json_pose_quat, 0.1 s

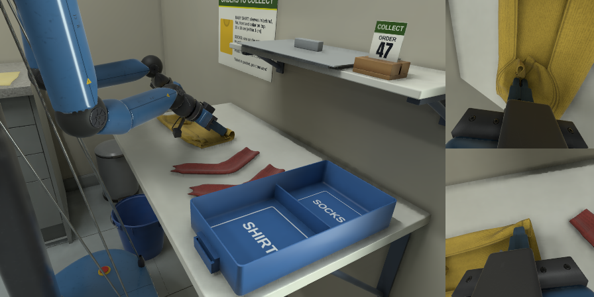R 527 -7 853, 77 3 -64, 5 -100 0, 0. L 474 208 849, 50 4 -87, -87 -3 -50, 4. Base. Camera 73 -860 1257, 43 79 -44, 88 -47 1
{"right": {"position": [0.527, -0.007, 0.853], "rotation": [0.008, -0.905, -0.022, -0.425], "gripper": 0.000}, "left": {"position": [0.474, 0.208, 0.849], "rotation": [0.192, -0.698, 0.668, -0.172], "gripper": 0.004}, "base": [0.000, 0.000, 0.000]}

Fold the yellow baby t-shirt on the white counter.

{"right": {"position": [0.526, -0.008, 0.852], "gripper": 0.010}, "left": {"position": [0.475, 0.209, 0.850], "gripper": 0.011}}
